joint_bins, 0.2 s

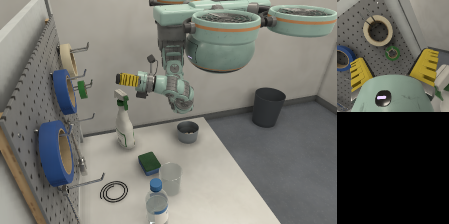R joints -81 13 -2 26 -106 -28 61, 525 283 367, 95 -26 19, -17 -91 -39, 87. Torso joints 565. Camera 575 1078 736, -23 -80 -55, -96 28 0

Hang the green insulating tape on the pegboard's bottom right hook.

done
